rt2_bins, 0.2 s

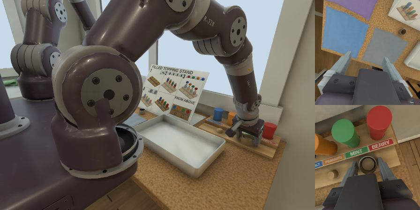R 620 -293 36, 50 -6 -87, -12 -99 0, 62. L 361 432 246, 8 2 -100, 18 -98 0, 94. Base. Camera -31 -401 393, 67 65 -37, 70 -71 2

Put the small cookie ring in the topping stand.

0 124 128 135 128 128 128 88 128 128 128 128 128 128 0 128 128 128
